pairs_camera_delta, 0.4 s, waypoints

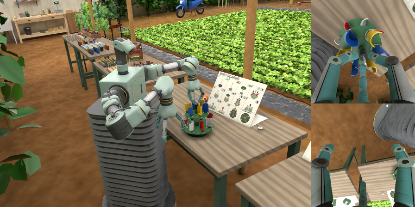R 65 134 1279, 10 90 42, 30 -43 86, 142, tips 0 -82 147, 71 41 147, -71 41 147. L 256 -13 1680, 19 90 38, 96 -25 11, 28, tips 0 22 147, 19 -11 146, -19 -11 147. Base. Camera 942, -9 -90 -42

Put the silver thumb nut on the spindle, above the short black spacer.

R: position x=+0 y=+0 z=+0 | L: position x=+35 y=-36 z=-12 rotation rx=+0.3 ry=-0.3 rz=+0.7 index index_x=+0 index_y=+0 index_z=+0 middle middle_x=+0 middle_y=+0 middle_z=+0 | base forward=+0 left=+0 turn_left=+0.0
